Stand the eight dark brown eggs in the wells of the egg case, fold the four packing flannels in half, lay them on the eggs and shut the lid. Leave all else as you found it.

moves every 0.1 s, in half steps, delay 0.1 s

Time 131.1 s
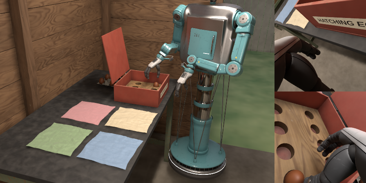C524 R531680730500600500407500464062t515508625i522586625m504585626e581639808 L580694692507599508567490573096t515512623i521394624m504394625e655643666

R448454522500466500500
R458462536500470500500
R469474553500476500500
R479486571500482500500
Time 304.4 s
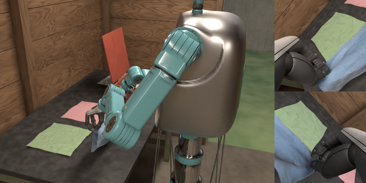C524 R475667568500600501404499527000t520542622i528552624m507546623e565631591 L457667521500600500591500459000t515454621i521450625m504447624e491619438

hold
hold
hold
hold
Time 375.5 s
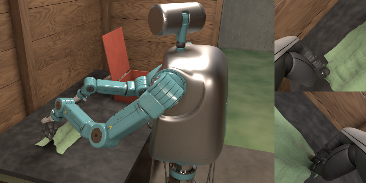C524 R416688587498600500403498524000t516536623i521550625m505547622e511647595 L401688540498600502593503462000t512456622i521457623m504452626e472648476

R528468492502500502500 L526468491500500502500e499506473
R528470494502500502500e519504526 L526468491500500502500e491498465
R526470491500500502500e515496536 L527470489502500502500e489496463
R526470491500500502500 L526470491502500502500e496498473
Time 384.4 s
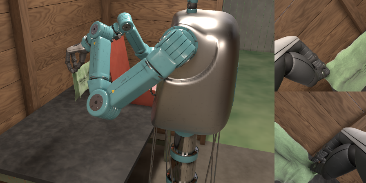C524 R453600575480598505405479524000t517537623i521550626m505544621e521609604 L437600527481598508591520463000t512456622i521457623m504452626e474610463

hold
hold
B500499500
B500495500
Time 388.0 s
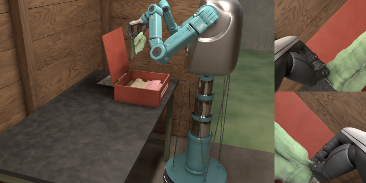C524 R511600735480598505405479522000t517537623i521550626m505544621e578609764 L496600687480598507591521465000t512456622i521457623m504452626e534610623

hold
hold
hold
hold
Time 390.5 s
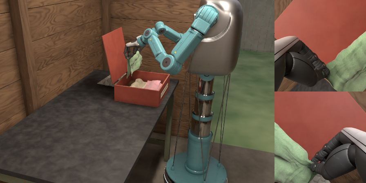C524 R504636740475597506406474521000t517537623i521550626m505544621e598622767 L489636691476597510589526463000t512456622i521457623m504452626e550622614

R489554504503500507500 L489554504503500507500
R485546505503498507500 L487548505503500507500
R480538506501500506500 L482540507503500507500
R476532507501500506500 L476532507503500505500
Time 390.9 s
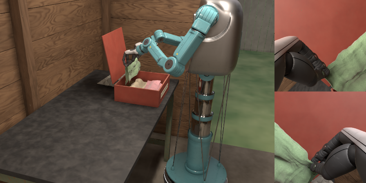C524 R501648741470595507407470520000t517537623i521550626m505544621e602624767 L486648692472595512588531464000t512456622i521457623m504452626e553624613

R474530509501500506500 L472528508503500505500
R472528508501500506500 L472526508503500505500
R473526511501500506500 L472526508501500504500
R476526509501500504500 L474526507501500504500
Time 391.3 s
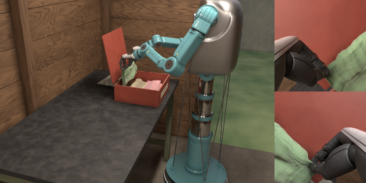C524 R496654742466594507408466520000t517537623i521550626m505544621e601624764 L480654694468594513587534464000t512456622i521457623m504452626e553624615

R478526508501500504500 L480528508501500504500
R485528503 L485528505
R491530502 L491528502502500502500
R496530501 L496528501
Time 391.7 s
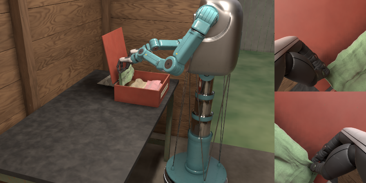C524 R491660744464593508409463520000t517537623i521550626m505544621e599625762 L476660696466593514586537464000t512456622i521457623m504452626e553624618

R500526502 L500528500
R500520500 L500522500
R500514500 L500514500
L500506500
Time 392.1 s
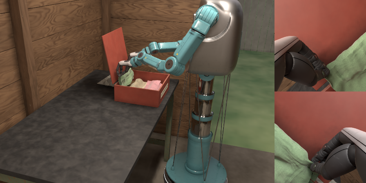C524 R490666744464593508409463520000t517537623i521550626m505544621e599625760 L475666696465593514586537465000t512456622i521457623m504452626e554625620

hold
R500500500
hold
hold
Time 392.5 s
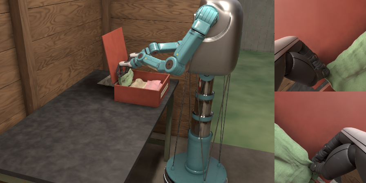C524 R490667744464593508409463520000t517537623i521550626m505544621e599625760 L475667696465593514586538465000t512456622i521457623m504452626e554625620

hold
hold
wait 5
R504502499 L504502499
R509504498500500502500 L509504498
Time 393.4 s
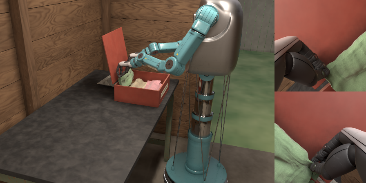C524 R490667744464593508409463520000t517537623i521550626m505544621e599625760 L475667696465593514586538465000t512456622i521457623m504452626e554625620

R515506495 L515506495
R522508492502500502500 L522506492502500502500
R526510491e524508503 L526510491
R528512492 L526512491e516508483
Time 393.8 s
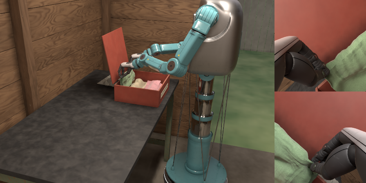C524 R494668743462592508410461520000t517537623i521550626m505544621e602627759 L479668695464592515585538465000t512456622i521457623m504452626e557627618

R526512493500500502500 L526512491500500502500
R526514491 L526514491
R526514491500500502500 L528514492502500502500
R526514491502500502500 L526514491
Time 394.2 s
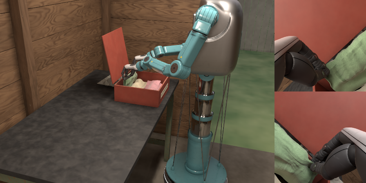C524 R500671741461592508410461520000t517537623i521550626m505544621e607629760 L485671693463592515585539465000t512456622i521457623m504452626e561629615

R526516491 L524516491
R524518491 L524518493
R524518493 L524518493
R524518493 L524518493
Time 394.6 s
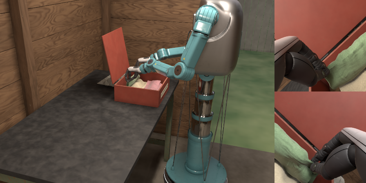C524 R505674739460591509411460520000t517537623i521550626m505544621e613630758 L490674691463592515585540465000t512456622i521457623m504452626e566630613

R524518493 L522518492
R522520492 L522520492
R520520492 L522520492
R520520494498500498500 L520520494
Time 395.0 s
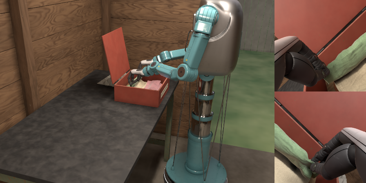C524 R510678738460591509411459520000t517537623i521550626m505544621e618632756 L495678689463592515585540465000t512456622i521457623m504452626e571632612

R517518495 L517520495498500498500
R517518495498500498500 L517520495499500496500
R516518493499500496500e506500499 L517518495499500496500
R516518493499500496500e504498501 L517518495499500496500
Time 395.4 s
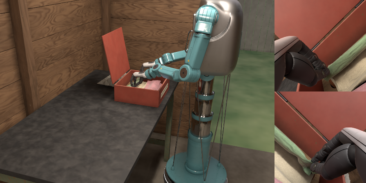C524 R514682736462592508410461520000t517537623i521550626m505544621e621632755 L499683688465592515585538465000t512456622i521457623m504452626e574632611

R515520495499500494500e504500501 L515518495497500495500
R513520497500500492500e502500500 L513518497497500493500
R511518496500500492500 L511516496497500493500
R511514498499500494500 L509514496497500493500
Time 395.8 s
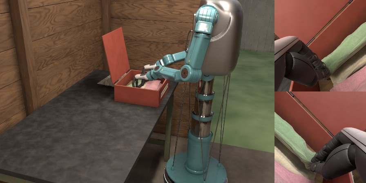C524 R517687735467594508408466520000t517537623i521550626m505544621e621632755 L502686687468594513587534464000t512456622i521457623m504452626e576633611

R509510498499500496500 L509512498497500495500
R504506499499500496500 L504508499498500498500
R502504498498500498500 L502504498498500498500
hold
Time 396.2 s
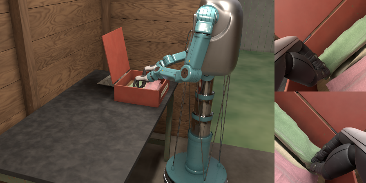C524 R519689735470595507407469520000t517537623i521550626m505544621e621632755 L504689687471595512588531464000t512456622i521457623m504452626e576633611

hold
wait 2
Rt502527488i497478489m500501500 Lt506479490i498514492m501509494
Rt500511496i499498498m500512503 Lt505495497i500498499m500494500
Rt499492500i500513500m500520504 Lt503515502i502480502m500482499
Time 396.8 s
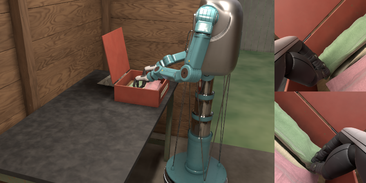C524 R519689735470595507407469521000t516537623i521551626m505544621e621632755 L504689687472595511588531464000t512456622i521456623m504452626e576632611

Rt499484501i500519500m500524504 Lt503523503i501477502m500480500
Rt499481502i500520500m500521503 Li500482502
Rt499489501i500512500m500511501 Li499487501m500491500
Ri500504499m500503500 Li499494500
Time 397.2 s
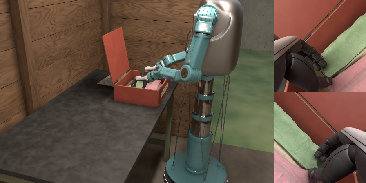C524 R519689735470595507407469521032t515523624i521570626m504571625e621632755 L504689687472595511588531464028t515475624i522434626m504432626e576632611

hold
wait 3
Rt500501500
L500498500
R502498500 L502498500
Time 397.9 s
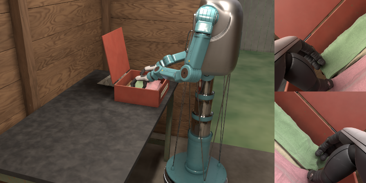C524 R519689735470595507407469521035t515522624i521572625m504571625e621632755 L504689687472595511588531464034t515478624i521429626m504429625e576632611

R502496498 L502498498e495498493
R504496499 L504496499
R506496499 L504494499
R506494499 L506494499
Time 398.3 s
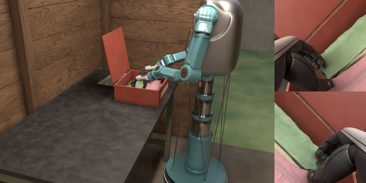C524 R520688735470595506407469521034t515522624i521572625m504571625e622632756 L504688686472595511588531464034t515478624i521429626m504429625e575632610

R504494499 L506494499
R504494499 L505496497
L502498498
L502498500
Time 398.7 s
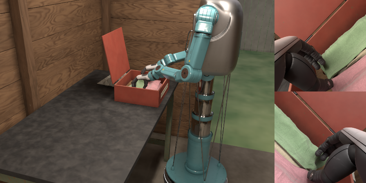C524 R521687734470595507407469521034t515522624i521572625m504571625e623632756 L506687686472595511588531464034t515478624i521429626m504429625e576632609

R500500498
hold
L500500500
R500498500 L500498500
R500494500 L500494500
R500486500500500498500 L500486500500500498500
